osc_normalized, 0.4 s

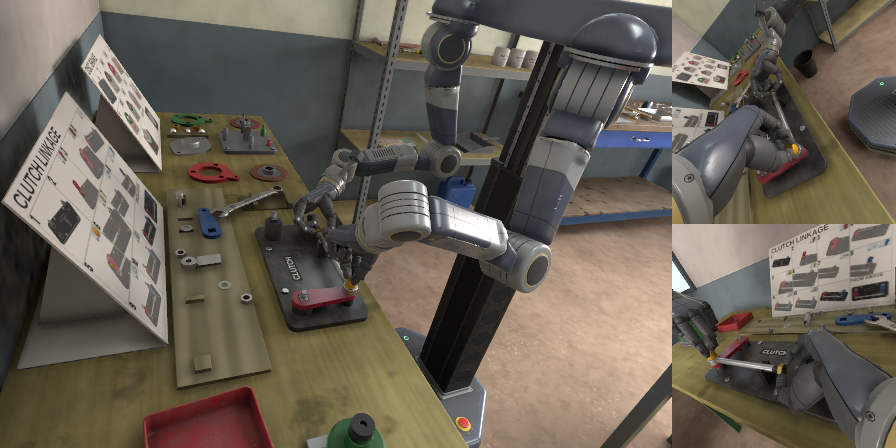R 434 -2 33, 7 83 -55, 98 3 17, 6, tips 18 31 107, 18 61 108, 7 44 67, -10 41 60, -22 41 54. L 434 183 71, 1 -2 -100, 2 100 -2, 1, tips 15 -39 124, 24 -56 126, 6 -54 122, -10 -42 60, -22 -40 54. Base. Camera 743 694 527, -38 -77 -51, -92 36 15

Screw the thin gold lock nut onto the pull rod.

[0.004, 0.030, -0.003, 0.000, 0.000, 0.000, 0.96, 0.000, 0.000, 0.000, 0.000, 0.000, 0.000, 0.000, 0.000, 0.000, 0.000, 0.000, 0.000, 0.000, 0.000, 0.000, 0.000, 0.000, 0.000, 0.000, 0.000, 0.000, 0.99, 0.000, 0.000, 0.000, 0.000, 0.000, 0.000, 0.000, 0.000, 0.000, 0.000, 0.000, 0.000, 0.000, 0.000, 0.000, 0.000, 0.000, 0.000]
